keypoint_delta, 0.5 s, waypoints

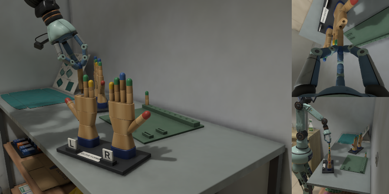R -221 80 860, 44 90 -4, 53 -22 82, 11, tips 0 -14 146, 11 8 145, -11 7 145. Base. Camera 372, -1 22 97, 100 3 0

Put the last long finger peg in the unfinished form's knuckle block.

R501509502497500493503499502t499525484i471481476m526484480 B500500500
